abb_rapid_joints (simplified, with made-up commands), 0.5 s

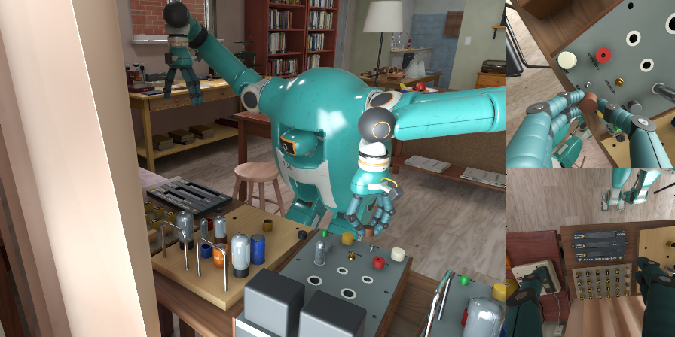R joints 19 128 37 111 133 -98 -46, 362 -299 321, 0 0 -100, 0 100 0, 126, tips 0 -75 146, 12 74 147, -12 74 147. L joints 85 104 -57 132 -78 84 22, 363 332 110, -5 2 -100, 87 -49 -5, 16, tips 0 16 144, 12 -17 146, -12 -17 146. Torso joints 390. Base. Camera 1058 603 520, -70 -61 -36, -66 75 1
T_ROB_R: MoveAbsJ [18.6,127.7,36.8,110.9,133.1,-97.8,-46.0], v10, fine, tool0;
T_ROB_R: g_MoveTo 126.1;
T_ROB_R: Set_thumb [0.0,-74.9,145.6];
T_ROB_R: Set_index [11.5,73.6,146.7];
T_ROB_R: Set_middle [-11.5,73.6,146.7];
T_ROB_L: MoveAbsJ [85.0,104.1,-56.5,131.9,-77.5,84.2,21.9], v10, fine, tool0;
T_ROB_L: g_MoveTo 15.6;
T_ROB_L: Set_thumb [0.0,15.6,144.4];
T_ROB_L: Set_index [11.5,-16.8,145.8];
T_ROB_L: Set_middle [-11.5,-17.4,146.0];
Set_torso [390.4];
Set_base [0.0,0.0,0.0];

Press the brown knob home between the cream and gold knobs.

T_ROB_R: MoveAbsJ [18.5,127.7,36.8,110.9,133.1,-97.8,-46.0], v10, fine, tool0;
T_ROB_L: MoveAbsJ [82.4,106.0,-57.8,131.3,-79.4,81.2,20.9], v50, fine, tool0;
T_ROB_L: g_MoveTo 1.2;
T_ROB_L: Set_thumb [0.0,-6.3,133.7];
T_ROB_L: Set_index [11.5,0.9,138.7];
T_ROB_L: Set_middle [-11.5,0.5,139.0];
